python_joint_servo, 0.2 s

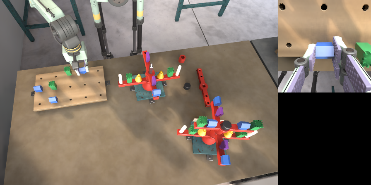R joints 85 101 -75 114 106 -99 -152, 609 -196 50, 0 0 -100, 5 -100 0, 26. Torso joints 584. Camera 1126 -23 776, -45 8 -89, 13 99 2
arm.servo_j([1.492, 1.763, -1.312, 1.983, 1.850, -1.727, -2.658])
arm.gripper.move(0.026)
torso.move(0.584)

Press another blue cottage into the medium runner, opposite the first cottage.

arm.gripper.move(0.000)
